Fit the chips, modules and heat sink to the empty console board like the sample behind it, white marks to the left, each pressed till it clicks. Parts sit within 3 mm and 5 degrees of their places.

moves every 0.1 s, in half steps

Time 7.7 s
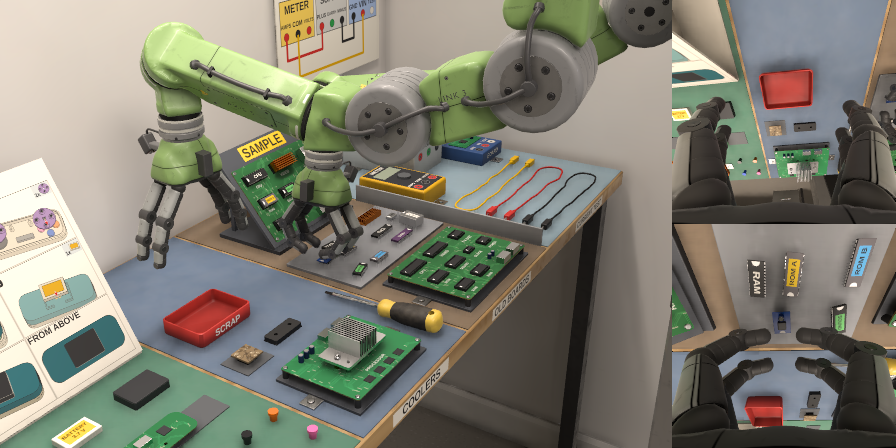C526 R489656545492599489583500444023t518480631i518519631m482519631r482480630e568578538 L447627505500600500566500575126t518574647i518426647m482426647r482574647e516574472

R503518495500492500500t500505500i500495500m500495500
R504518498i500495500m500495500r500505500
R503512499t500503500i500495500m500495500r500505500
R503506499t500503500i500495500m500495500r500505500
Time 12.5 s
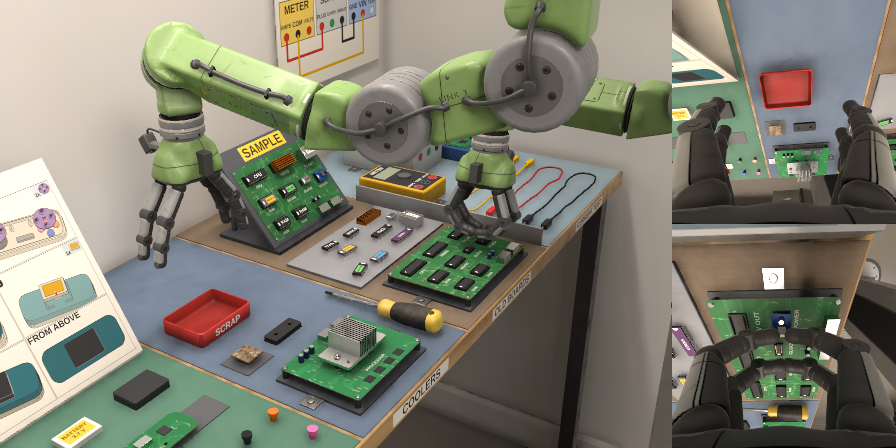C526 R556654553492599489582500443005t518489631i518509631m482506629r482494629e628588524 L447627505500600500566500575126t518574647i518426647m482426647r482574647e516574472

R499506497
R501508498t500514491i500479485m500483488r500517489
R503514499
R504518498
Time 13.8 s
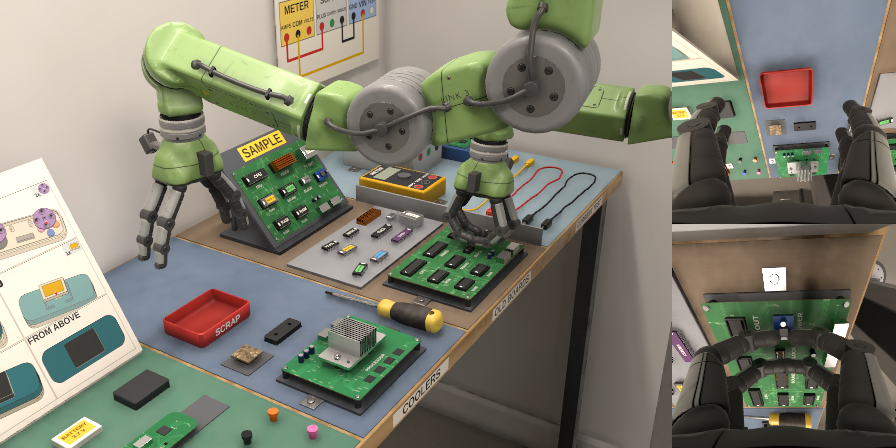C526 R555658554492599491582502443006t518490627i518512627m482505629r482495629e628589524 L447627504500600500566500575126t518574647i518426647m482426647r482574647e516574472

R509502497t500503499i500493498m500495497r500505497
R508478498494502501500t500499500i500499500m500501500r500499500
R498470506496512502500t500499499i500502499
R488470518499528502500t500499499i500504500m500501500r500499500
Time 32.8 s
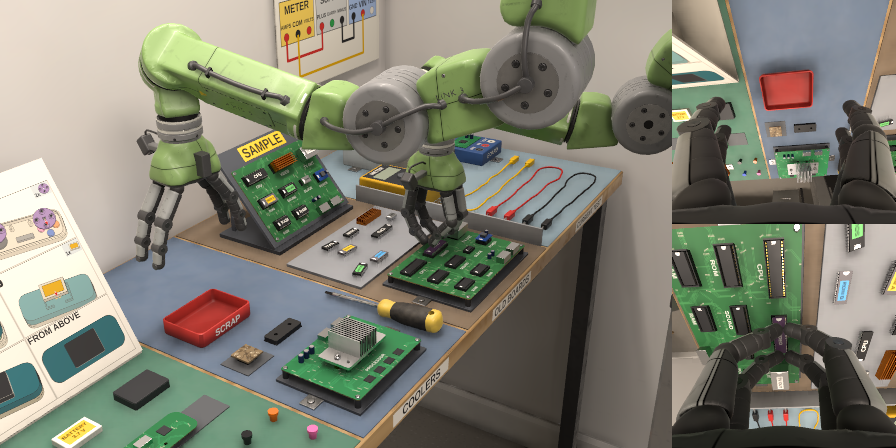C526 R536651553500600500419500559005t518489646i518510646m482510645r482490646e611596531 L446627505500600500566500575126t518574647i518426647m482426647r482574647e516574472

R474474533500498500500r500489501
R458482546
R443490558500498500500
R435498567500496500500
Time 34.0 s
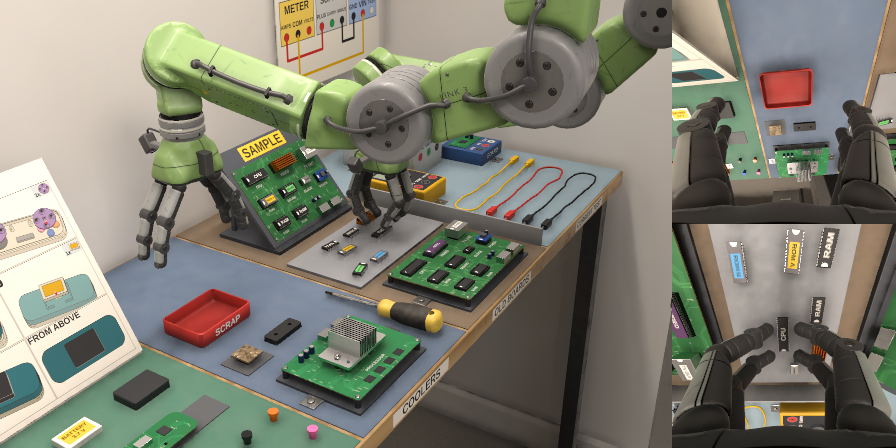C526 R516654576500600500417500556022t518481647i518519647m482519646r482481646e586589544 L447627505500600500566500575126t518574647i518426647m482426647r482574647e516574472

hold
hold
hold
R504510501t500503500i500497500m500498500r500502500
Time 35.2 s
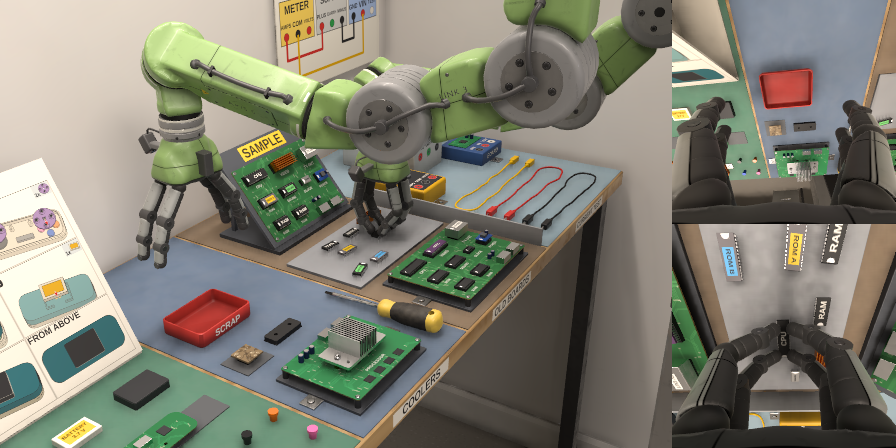C526 R516658576500600500417500556005t518489646i518511647m482511647r482489647e586590544 L447627505500600500566500575126t518574647i518426647m482426647r482574647e516574472

Rt500507497i500492496m500492496r500508496
Rt500506498i500492497m500492497r500508497
Ri500493497m500493497r500508497
Rt500505498i500492496m500491496r500509496
Rt500506498i500490496m500490496r500510496
Rt500507497i500489495m500489495r500512495
Ri500488494m500487494r500513494
R503500499t500508496i500486494m500486494r500514494
R503490499
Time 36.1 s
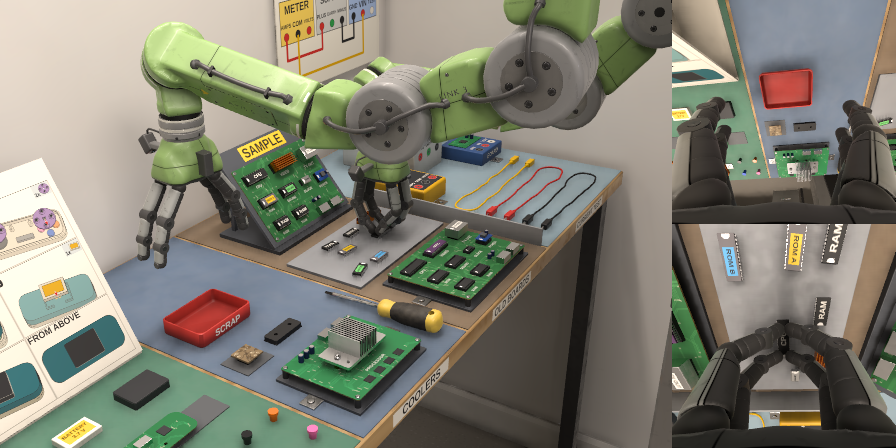C526 R516658576500600500417500556000t518493646i518508646m482509646r482491646e586590544 L447627505500600500566500575126t518574647i518426647m482426647r482574647e516574472

R504476498502498501500
R504458493502486501500
R506452487500472500500
R508458477500450500500
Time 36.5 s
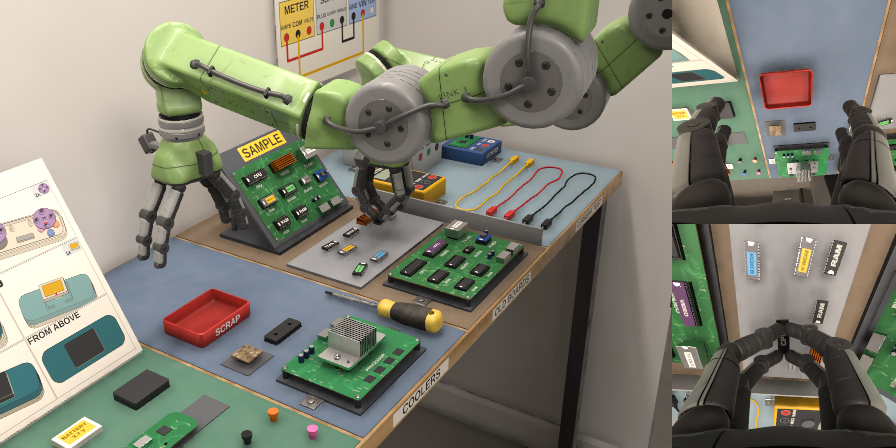C526 R517650574499600500410499543000t518493646i518508646m482508646r482491646e588590543 L447627505500600500566500575126t518574647i518426647m482426647r482574647e516574472

R509468468500430500500
R512480460501412498500
R514490457499400497500
R516496453499394497500
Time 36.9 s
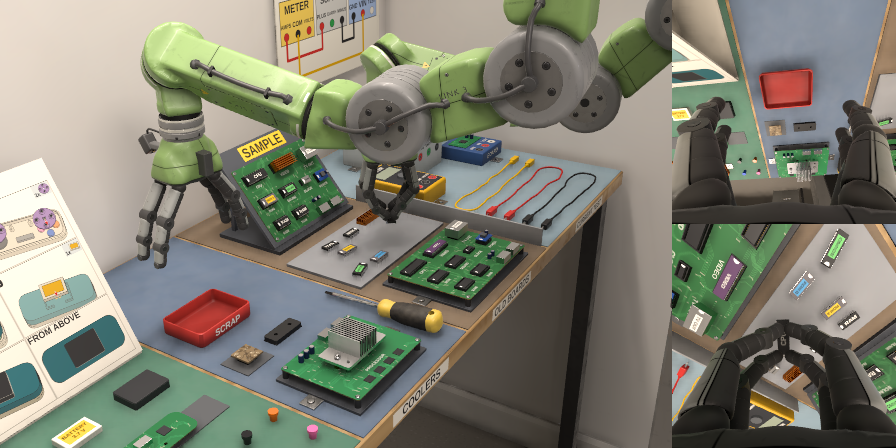C526 R519646566500600500402500480000t518493646i518508646m482508646r482491646e591590539 L447627505500600500566500575126t518574647i518426647m482426647r482574647e516574472

R515498452500394500500
R515500452500394500500
R515500452500394500500
R516500453498392499500
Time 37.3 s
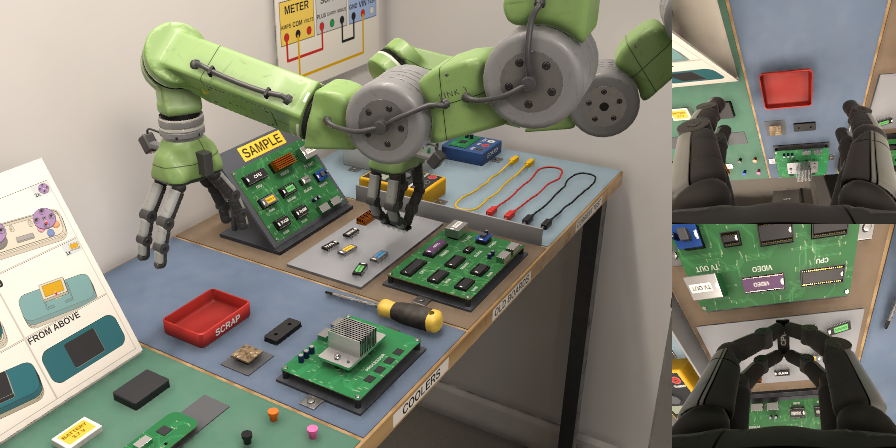C526 R522646556500600501444500417000t518493646i518508646m482508646r482491646e596590535 L447627505500600500566500575126t518574647i518426647m482426647r482574647e516574472

R516500453498394499500
R513500454500394500500
R513498454500394500500
R515500452500394500500
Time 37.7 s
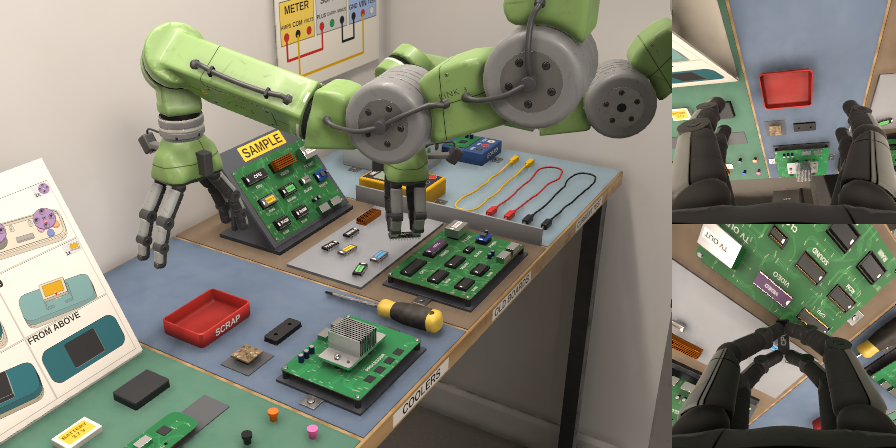C526 R524646546500600500518500402000t518493646i518508646m482508646r482491646e600590532 L447627505500600500566500575126t518574647i518426647m482426647r482574647e516574472

R516502453500396500500
R515506459500404500500
R511508464498418499500
R510514473498438499500
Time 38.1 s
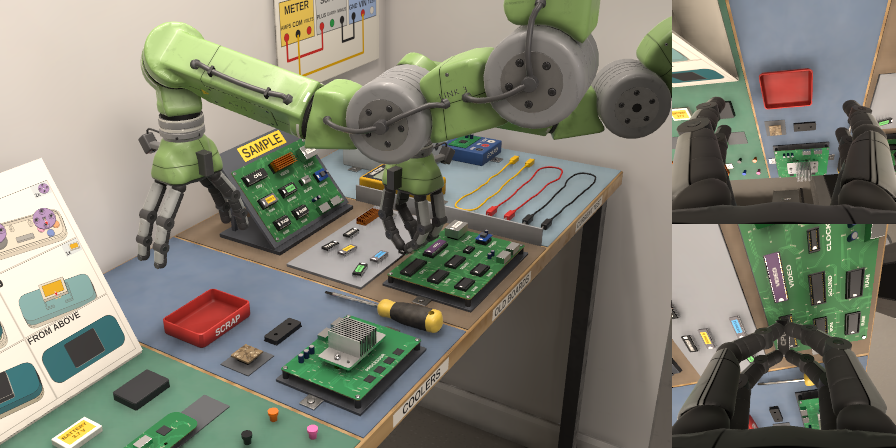C526 R526648537500600500574500433000t518493646i518508646m482508646r482491646e603589530 L447627505500600500566500575126t518574647i518426647m482426647r482574647e516574472

R507518483500460500500
R504520491499480502500
R502516497
R503512499
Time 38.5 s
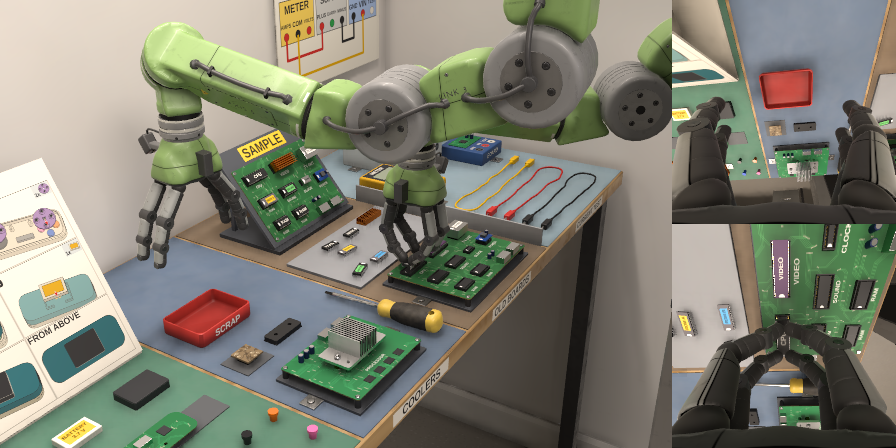C526 R527652536500600500582500443000t518493646i518508646m482508646r482491646e604590530 L447627505500600500566500575126t518574647i518426647m482426647r482574647e516574472

R502506501
hold
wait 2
R503502502
R503504502500502500500
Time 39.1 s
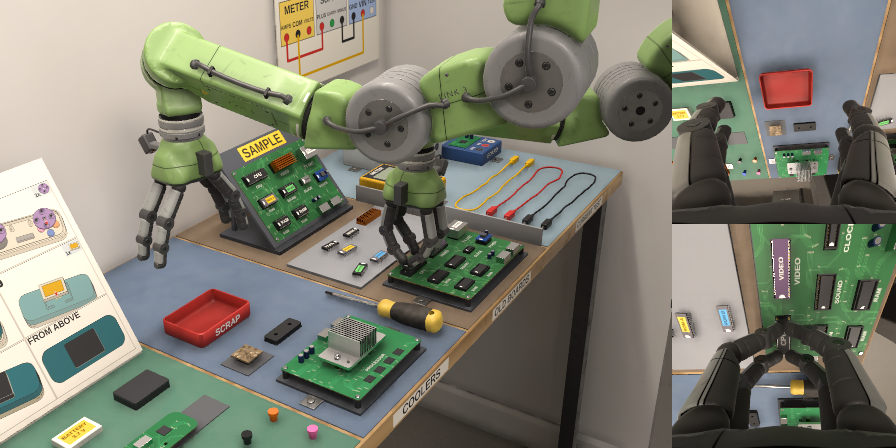C526 R527652536500600500582500443000t518493646i518508646m482508646r482491646e604590530 L447627505500600500566500575126t518574647i518426647m482426647r482574647e516574472

R502506501
R502508501
R503512499
R504514501
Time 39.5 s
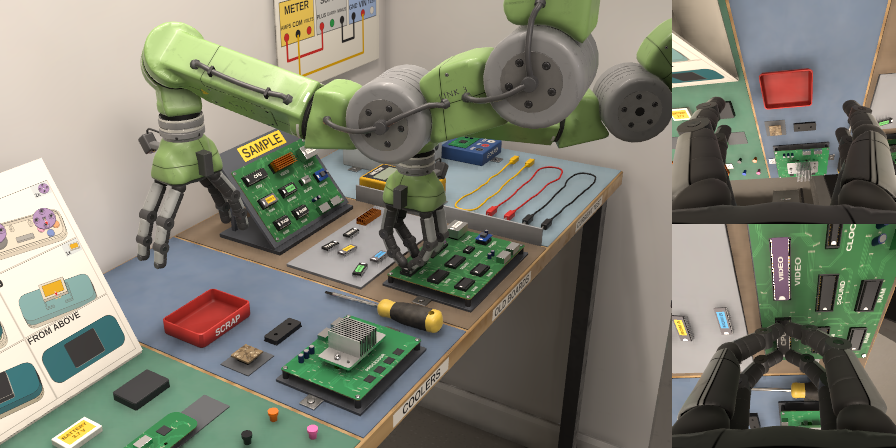C526 R527654536500600500582500442000t518493646i518508646m482509646r482491646e604590530 L447627505500600500566500575126t518574647i518426647m482426647r482574647e516574472

R504520501
R506526502501500498500
R506530502
R506532502
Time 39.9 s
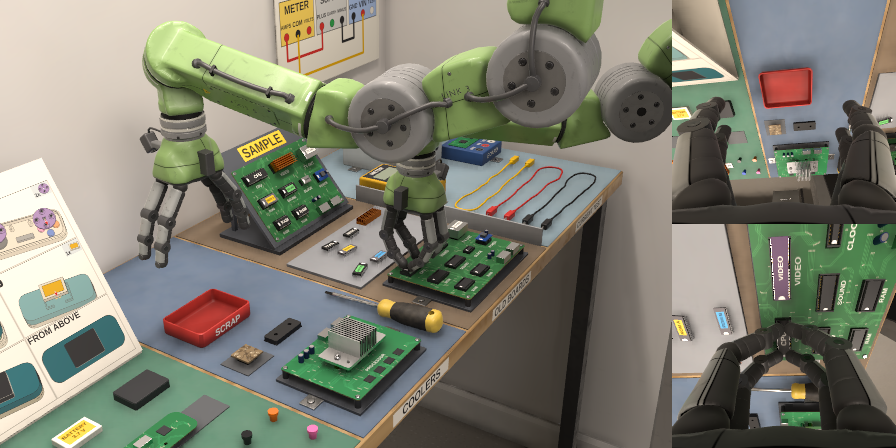C526 R527654536499600500582501442000t518493645i518509646m482509646r482491646e604590530 L447627504500600500566500575126t518574647i518426647m482426647r482574647e516574472

Re506490499
hold
hold
hold
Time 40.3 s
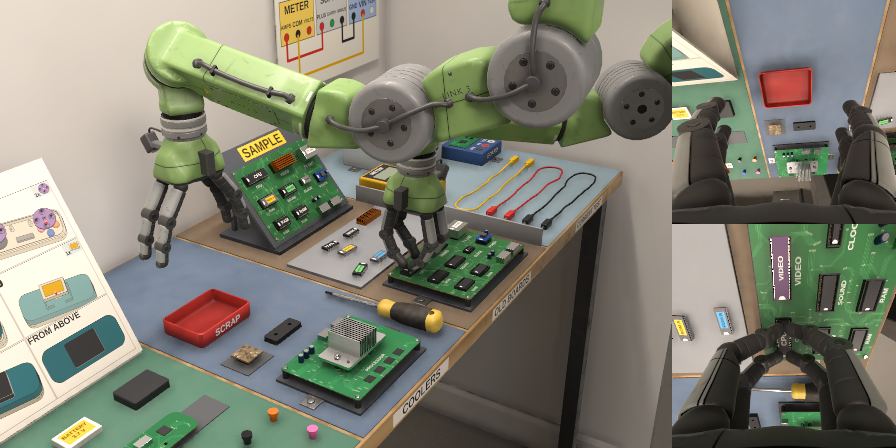C526 R527654536499600500582501442000t518494645i518509646m482509646r482491646e604589530 L448627505500600500566500575126t518574647i518426647m482426647r482574647e516574472

R508508503t500506496i500488494m500487494r500512494e506494499 Le500502500
R506488502t500499499i500496498m500496498r500504498
R496474509500500500500t500491501i500507500m500507500r500494500
R482464517498502503500t500489501i500511501m500511501r500491500
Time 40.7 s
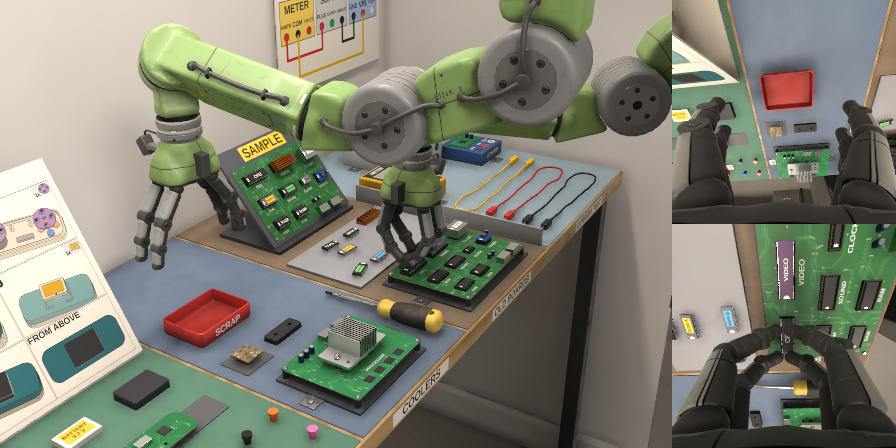C526 R525651537500600500582500443006t518488646i518510645m482510645r482489645e604588530 L446627505500600500566500575126t518574647i518426647m482426647r482574647e516574472

R465472527495504504500t500490502r500490502
R446480539494504506500
R428490551491504506500
R418496556491506506500r500499500
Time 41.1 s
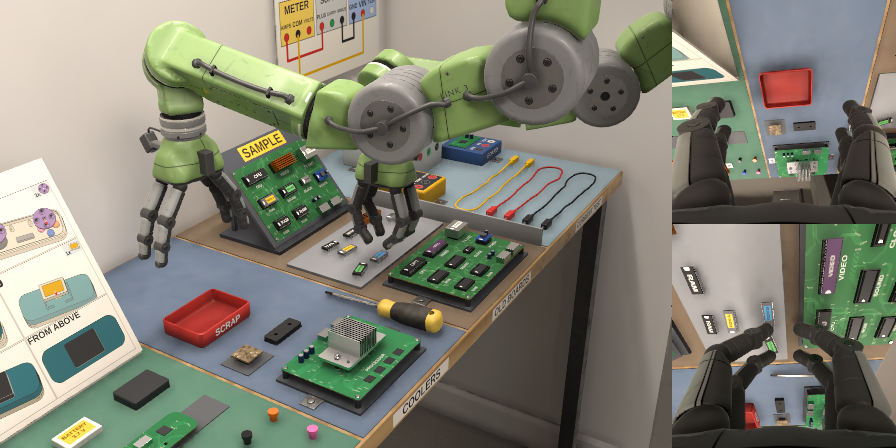C526 R513648546496600494580500440022t518481647i518519646m482519646r482482647e593586534 L447627505500600500566500575126t518574647i518426647m482426647r482574647e516574472

R421502556493506507500
R433508547493504507500
R454514534496504507500
R472518520497504505500
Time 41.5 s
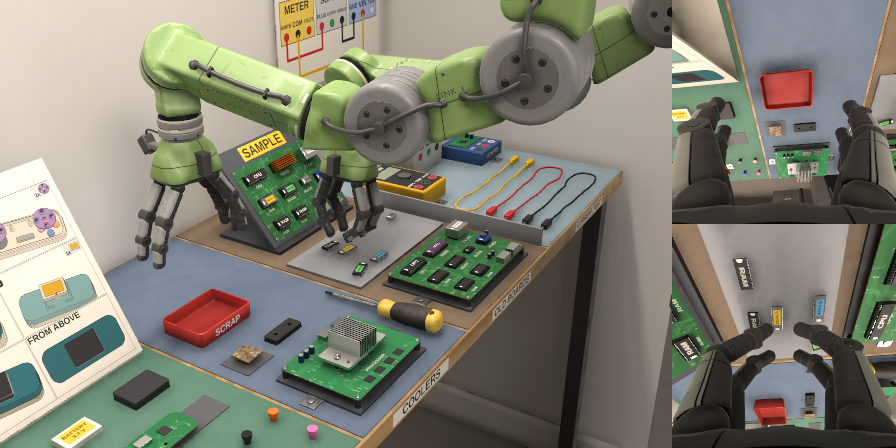C526 R500650555493599490578499437022t518481647i518519646m482519646r482481647e580582540 L447627505500600500566500575126t518574647i518426647m482426647r482574647e516574472

R487518506
R494516498
R498512496
hold
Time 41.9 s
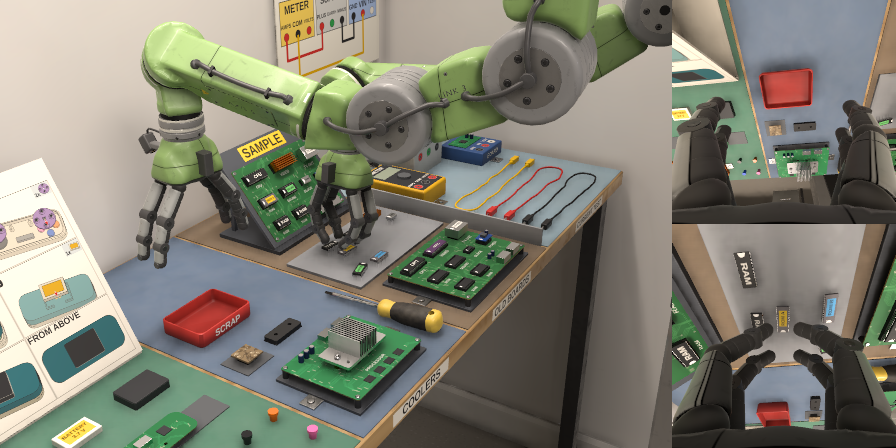C526 R498653555492599489578500437022t518481647i518519646m482519646r482481647e577581541 L447627505500600500566500575126t518574647i518426647m482426647r482574647e516574472

R501502498
hold
hold
hold
hold
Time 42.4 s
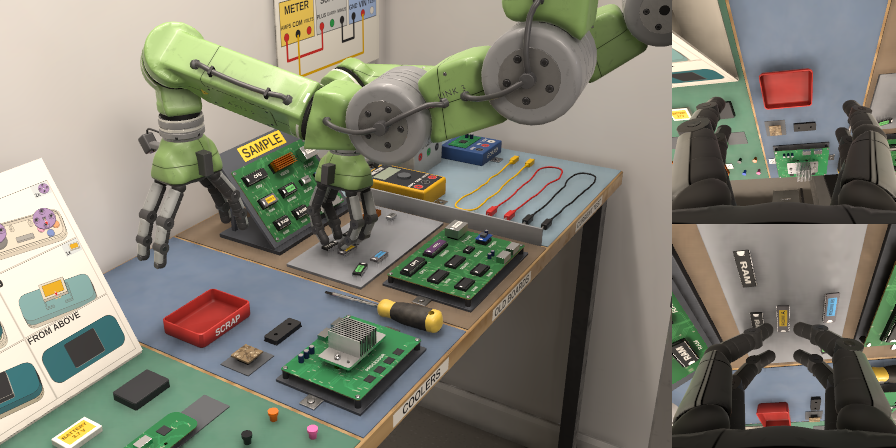C526 R498654555492599490577500437022t518481647i518519646m482519646r482481647e577581540 L447627505500600500566500575126t518574647i518426647m482426647r482574647e516574472

R504510501499502502500t500504500i500498500m500498500r500503500
R506520499499504502500t500506500i500496500m500495500r500505500
R506518499t500506500r500505500
R503510499t500506500i500496500m500495500r500505500
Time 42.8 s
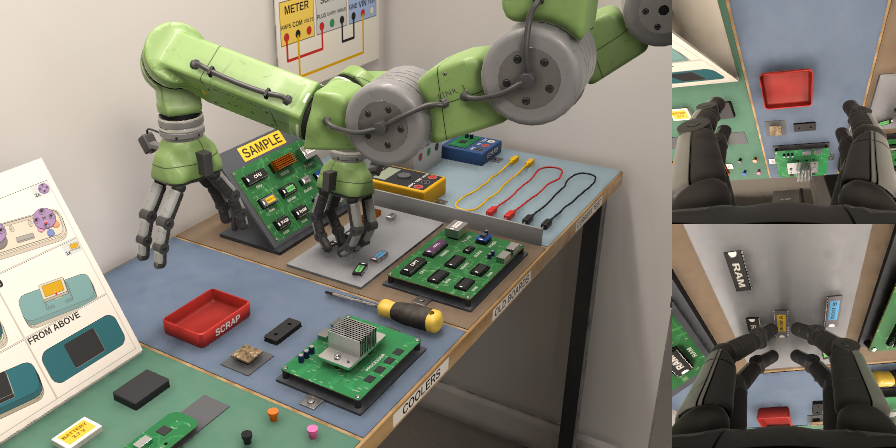C526 R498657554491599489576500435012t518487647i518515646m482515646r482486647e578582540 L447627505500600500566500575126t518574647i518426647m482426647r482574647e516574472

R503506499t500506500i500496500m500495500r500505500
Rt500506500i500496500m500495500r500505500
Rt500505500i500496500m500495500r500505500
Rt500504500i500501500m500495500r500505500
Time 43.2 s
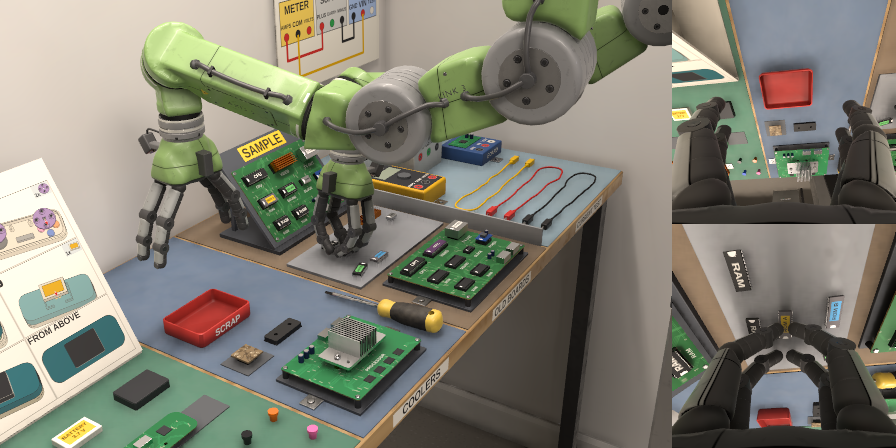C526 R498657554491599489576500435004t518493647i518512647m482509647r482491647e577582540 L447627505500600500566500575126t518574647i518426647m482426647r482574647e516574472

R503502499i500501500m500495500r500505500
Rt500503499i500497499m500498499r500503499
Rt500507497i500489497m500492496r500509496
Rt500512494i500482493m500486492r500515492
Rt501512494i500481492m500484492r500516491
